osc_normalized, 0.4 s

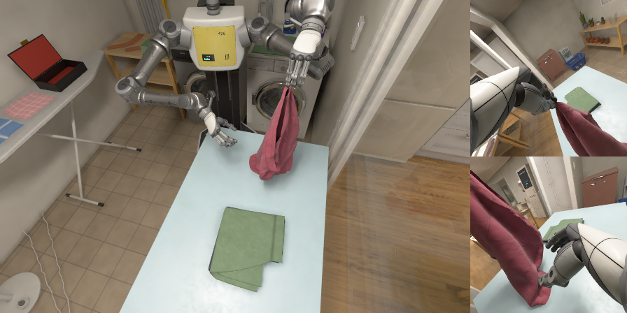R 618 105 222, 3 82 -57, 100 -3 0, 64, tips 12 11 134, 25 91 136, 6 91 135, -11 92 131. L 693 309 548, 24 -9 -97, -91 33 -26, 0, tips 18 -48 134, 27 -57 137, 7 -51 133, -11 -51 131. Base. Camera 1324 158 986, -60 -4 -80, -2 100 -4

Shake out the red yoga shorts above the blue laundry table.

[0.000, 0.000, 0.000, 0.000, 0.000, 0.000, -0.24, 0.000, 0.000, 0.000, 0.000, 0.000, 0.000, 0.000, 0.000, 0.000, 0.000, 0.000, 0.000, 0.000, 0.000, 0.000, 0.000, 0.000, 0.000, 1.00, 0.000, 0.000, 0.000, 0.000, 0.000, 0.000, 0.000, 0.000, 0.000, 0.000, 0.000, 0.000, 0.000, 0.000, 0.000]
